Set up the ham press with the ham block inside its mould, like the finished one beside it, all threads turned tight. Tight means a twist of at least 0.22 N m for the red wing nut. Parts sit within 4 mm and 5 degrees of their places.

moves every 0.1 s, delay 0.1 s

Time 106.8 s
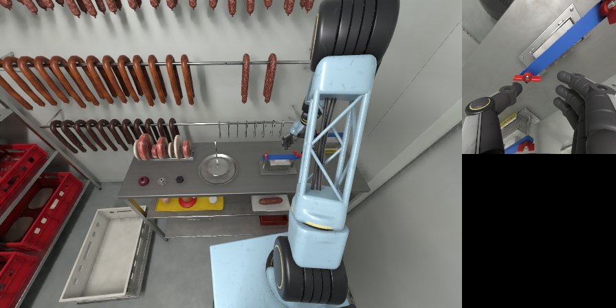C550 R587682414500600500427500568066t500455676i530543678m500544678r470543678e551530343

R480500478
R472500488
R469500501
R475500518
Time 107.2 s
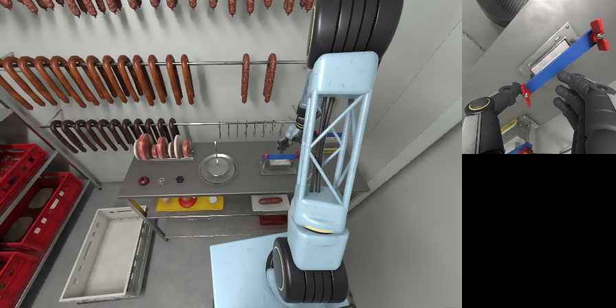C550 R578681409500600501427500568067t500453676i530543678m500544678r470543678e546526339

R485501529t500502500
R503501532
R518500528
R530500514
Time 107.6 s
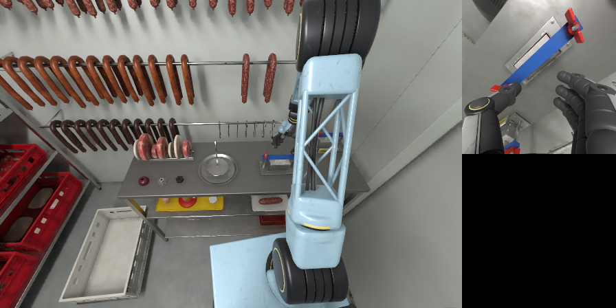C550 R576682420500600500427500568066t500454676i530543678m500544678r470543678e544531345

R533500499t500502500
R528501481
R517500471t500499500
R499500467
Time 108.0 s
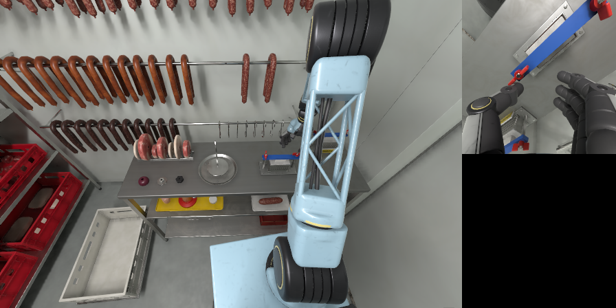C550 R586682417500600500427500568063t500457676i530543678m500544678r470543678e549531345

R484499471t500497500e489488483
R471500484t500497500
R467500499t500497500
R472501516
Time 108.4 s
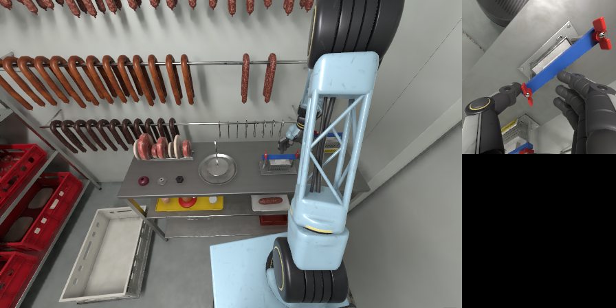C550 R579682408500600501427499568066t500454676i530543678m500544678r470543678e547526339

R483501528
R499500533
R514500529t500503500
R527500517
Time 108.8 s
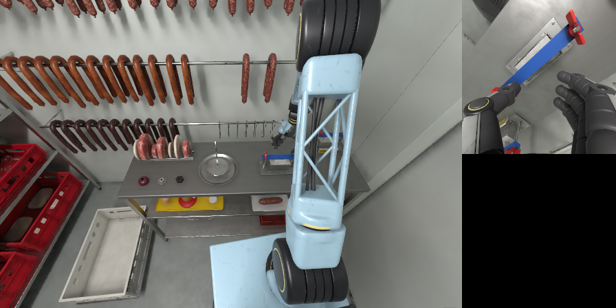C550 R574682418500600500427500568068t500452676i530543678m500544678r470543678e543529343

R533500503t500502500
R530500486
R520500473
R503500467
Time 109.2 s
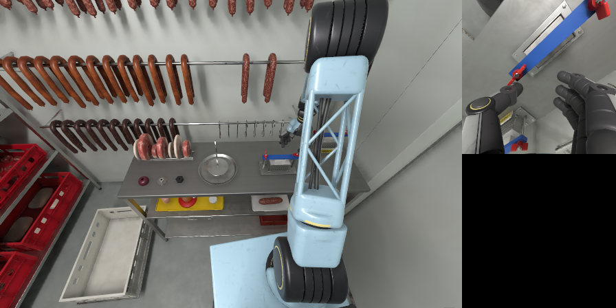C550 R585682418500600500427500568064t500456676i530543678m500544678r470543678e549531345

R487500469t500498500
R474500481
R468500495t500498500
R470501513e481503506
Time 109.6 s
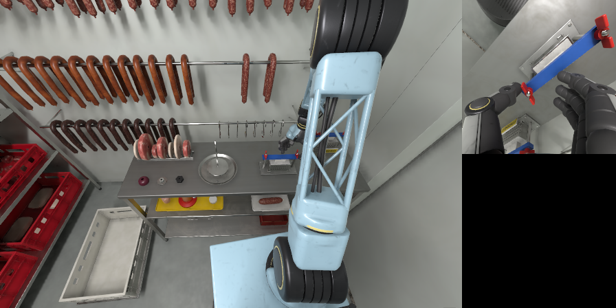C550 R580682408500600501427499568066t500454676i530543678m500544678r470543678e548526339

R479501525
R495500532
R511500531t500502500
R526500520t500503500
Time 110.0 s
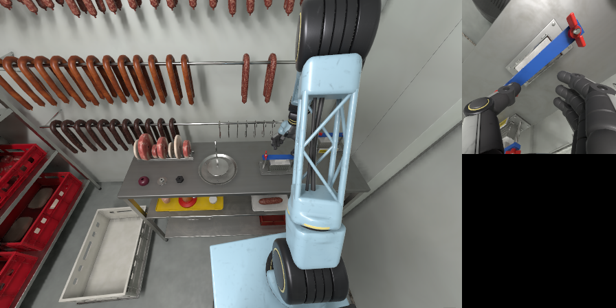C550 R575682419500600500427500568067t500453676i530543678m500544678r470543678e544530344

R533500507
R531500489t500501500
R523500475
R505501469
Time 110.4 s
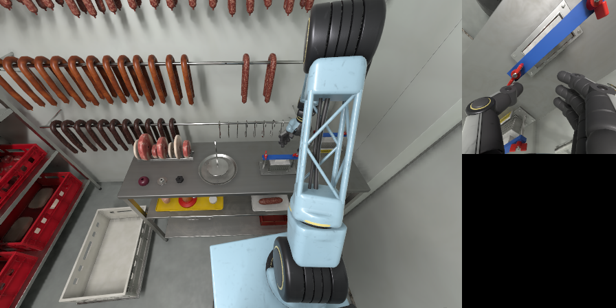C550 R585682418500600500427500568064t500457676i530543678m500544678r470543678e548532345

R491500471t500498500
R489500482
R495500492t500497500
R499500499
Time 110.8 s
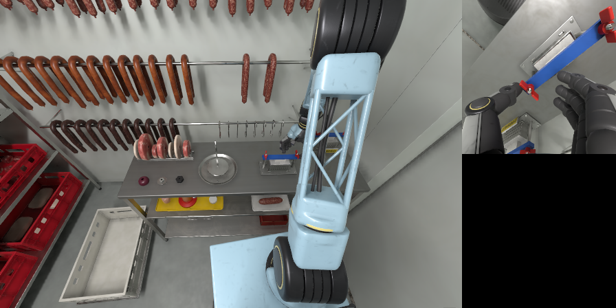C550 R584682409500600501427500568065t500455676i530543678m500544678r470543678e549527340

hold
hold
Rt500501500
R498500500
R487500498
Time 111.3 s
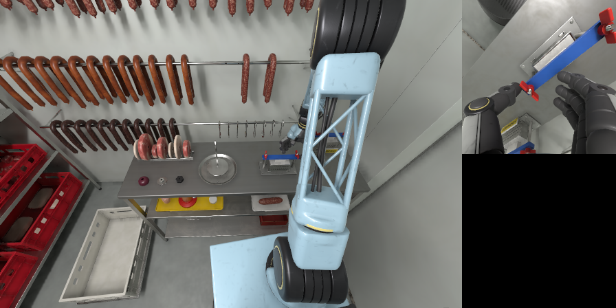C550 R583683409500600500427500568067t500453676i530543678m500544678r470543678e549527340

R475500499
R471500508
R477500521
R492500530e491512517
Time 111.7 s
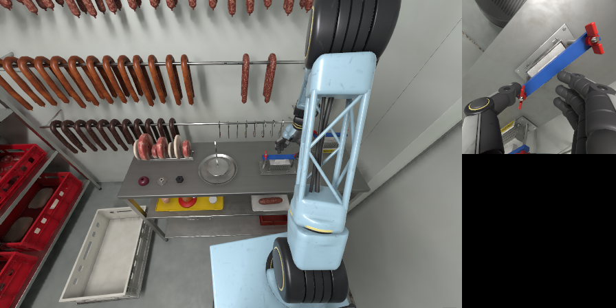C550 R575682411500600500427500568067t500453676i530543678m500544678r470543678e544527341

R507501531t500502500
R522500523t500503500
R532500510
R533500492
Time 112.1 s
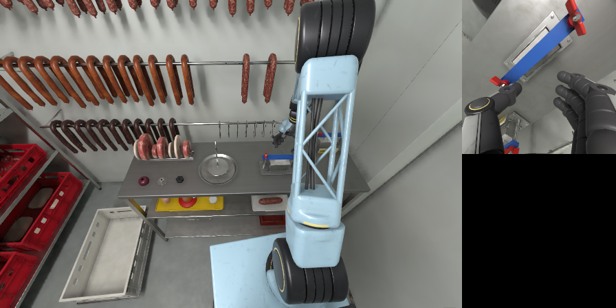C550 R577683421500600500427500568065t500455676i530543678m500544678r470543678e545531346

R525500478
R509500470t500498501
R493500470t500497501
R483500478t500496501
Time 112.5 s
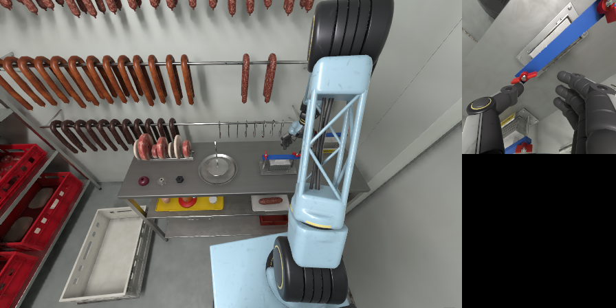C550 R586683415500600500427500568062t500458676i530543678m500544678r470543678e550530343

R478500486t500495500
R477500494
R479500500
R483501500
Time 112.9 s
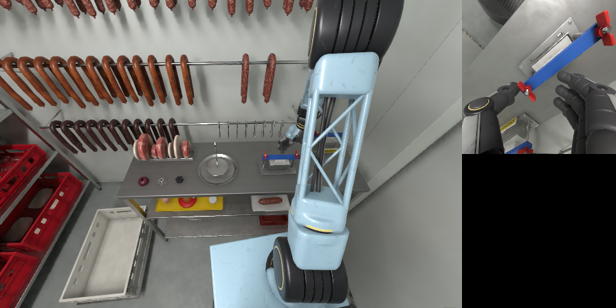C550 R580683409500600501426500567071t500449676i530543678m500544678r470543678e547527339

Rt500509499
R489501497t500513499
Rt500516499
Rt500518499
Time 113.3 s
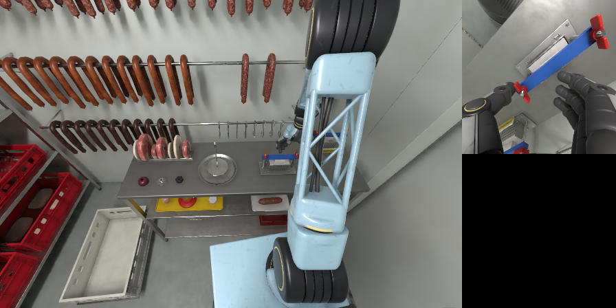C550 R578683410501600501425500566077t500443676i530543678m500544678r470543678e546527339

Rt500520499
Rt500522498
R492500498t500523498
R499500498t500522497
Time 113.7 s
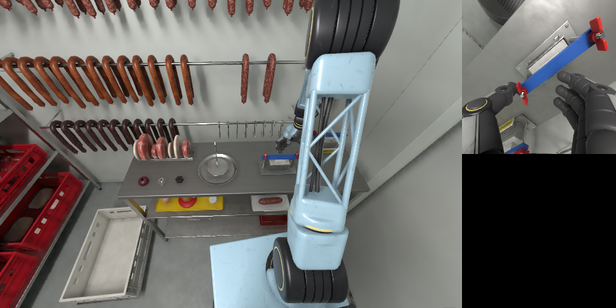C550 R578683410500600501425500566073t500447676i530543678m500544678r470543678e546527339

R508499496t500523497
R510489496t500521497
R506474498t500517497
R499461497t500507498i500504500m500503500r500504500
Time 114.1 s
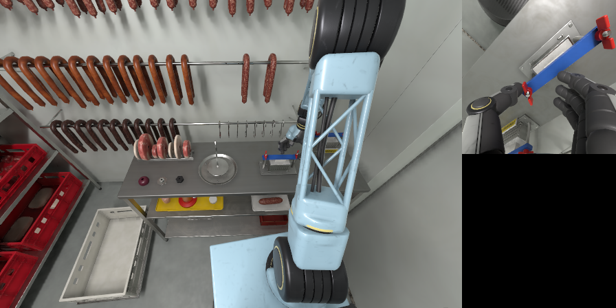C550 R582680408500600500426500568057t500463675i530543678m500544678r470543678e548525336

R496455491t500489501i500508500m500507500r500507500
R495456482t500478502i500510500m500510500r500510500e491479462
R494460473t500476502i500510500m500510500r500510500
R490466467t500483501m500507500
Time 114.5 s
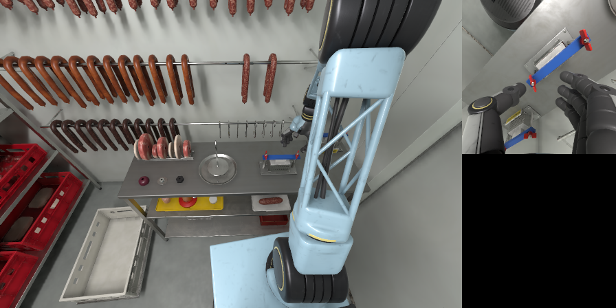C550 R581663403500600501427499568073t500455675i530551678m500551678r470551678e545516321

R489471464
R491476467
R492481472
R495489483
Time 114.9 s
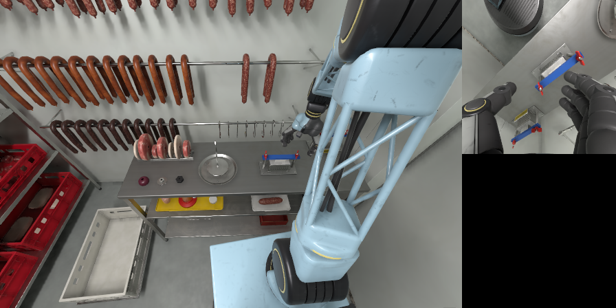C550 R577652390500600501427499568090t500442676i530556678m500556678r470556678e545510303

R498496492
R500499499
hold
R500500500
